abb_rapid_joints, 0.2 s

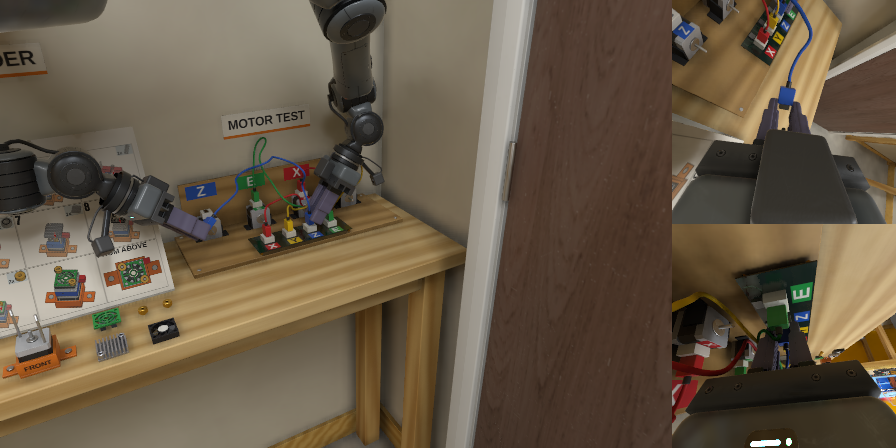R joints 66 21 -117 35 -61 48 -19, 480 -249 48, -35 46 -82, -79 -61 0, 19. L joints -23 14 -45 113 -3 -38 18, 261 -92 112, 44 -63 -64, -56 -75 35, 19. Torso joints 746. Base. Camera -428 -457 479, 88 16 -44, 16 -99 -2
T_ROB_R: MoveAbsJ [66.0,21.4,-117.4,35.1,-60.9,47.7,-19.4], vmax, fine, tool0;
T_ROB_R: g_MoveTo 18.8;
T_ROB_L: MoveAbsJ [-23.1,14.0,-45.3,113.3,-2.6,-38.0,17.9], vmax, fine, tool0;
T_ROB_L: g_MoveTo 18.8;
Set_torso [746.3];
Set_base [0.0,0.0,0.0];

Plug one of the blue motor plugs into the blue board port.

T_ROB_R: MoveAbsJ [65.2,21.3,-117.2,35.1,-60.3,46.6,-19.1], vmax, fine, tool0;
T_ROB_R: g_MoveTo 0.0;
T_ROB_L: MoveAbsJ [-23.3,14.1,-45.3,113.6,-2.6,-38.1,17.9], vmax, fine, tool0;
T_ROB_L: g_MoveTo 0.0;
Set_torso [745.4];
